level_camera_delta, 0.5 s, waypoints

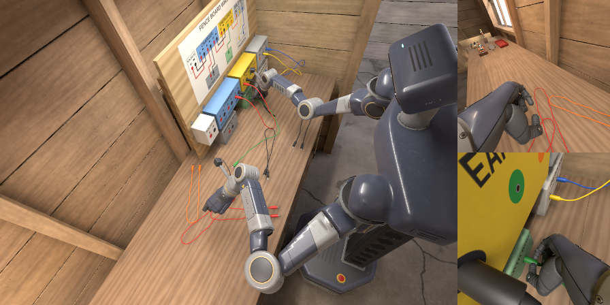R -18 1004 1094, -63 75 -19, 33 48 81, 2, tips 19 36 106, 18 60 109, 6 45 63, -10 43 56, -22 42 51. L -206 868 385, -32 90 30, 69 0 73, 11, tips 17 -29 107, 17 -65 108, 6 -43 74, -10 -41 66, -22 -39 59. Base. Camera 1047, -13 81 58, 99 16 0

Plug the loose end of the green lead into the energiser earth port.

R501501499500500500508t500493500i499506499m500498508r501498505l501498504 L500500500500500500499t500500500i500499500m500500499r500500500l500500499 B500500500
